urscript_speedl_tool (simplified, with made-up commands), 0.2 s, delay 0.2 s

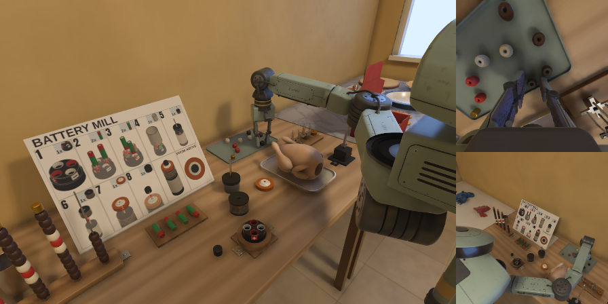R 113 482 915, 0 100 0, 99 0 12, 28. Base. Camera 510, -3 50 86, 100 5 0

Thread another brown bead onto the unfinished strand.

speedl(in_tool([0.000, 0.000, 0.000, 0.00, 0.00, 0.00]), a=5)
rq_move(223)
set_base([0.000, 0.000, 0.00])
